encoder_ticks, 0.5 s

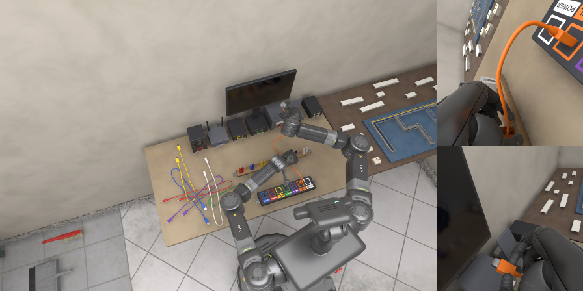R joints 84 47 -74 97 29 -100 144, 625 -344 219, 69 1 -73, 0 -100 -1, 5, tips 19 32 107, 19 59 108, 6 45 63, -10 43 55, -22 42 50. L joints 73 -9 -87 71 63 -46 -28, 448 -261 33, 40 -9 -91, 21 98 0, 12, tips 15 -28 124, 15 -66 125, 7 -44 74, -10 -41 65, -22 -40 58. Torso joints 264. Base. Camera 16 347 1461, 43 -21 -88, -49 -87 -4
3002,2580,1203,3146,2379,909,3682,5,19,32,107,19,59,108,6,45,63,-10,43,55,-22,42,50,2883,1944,1053,2853,2763,1529,1730,12,15,-28,124,15,-66,125,7,-44,74,-10,-41,65,-22,-40,58,264,0,0,2048

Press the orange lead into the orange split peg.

2996,2579,1200,3145,2381,910,3683,0,19,38,104,20,52,104,6,45,63,-10,43,55,-21,41,51,2985,1997,1067,2952,2819,1481,1785,12,15,-28,124,15,-66,125,7,-44,74,-10,-41,66,-21,-40,60,266,0,0,2048
